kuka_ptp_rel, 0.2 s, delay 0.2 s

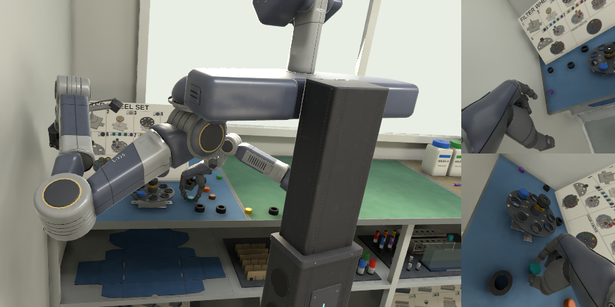R joints 16 31 -55 91 30 -71 -6, 477 29 19, 0 0 -100, 65 76 0, 11, tips 15 27 124, 15 64 125, 6 43 74, -10 41 66, -22 39 59. L joints 103 71 -65 115 77 -83 5, 372 420 217, 0 0 -100, -100 0 0, 54, tips 15 1 124, 15 -94 125, 6 -43 75, -10 -40 66, -21 -39 59. Torso joints 611. Base. Camera -666 556 613, 82 -48 -32, -47 -88 11

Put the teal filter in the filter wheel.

R: PTP_REL {A1 -4.74, A2 6.71, A3 3.04, A4 0.85, A5 2.50, A6 -5.57, A7 4.86}
R: GRIP(0.0)
R: SET_index({index_x 0.1, index_y -1.7, index_z 0.4})
R: SET_middle({middle_x 0.1, middle_y 0.2, middle_z -2.5})
R: SET_ring({ring_x 0.0, ring_y 0.0, ring_z -2.5})
R: SET_little({little_x 0.2, little_y 0.2, little_z -1.5})
L: PTP_REL {A1 -0.02, A2 0.00, A3 0.00, A4 -0.07, A5 0.01, A6 0.01, A7 -0.04}
L: GRIP(54.7)
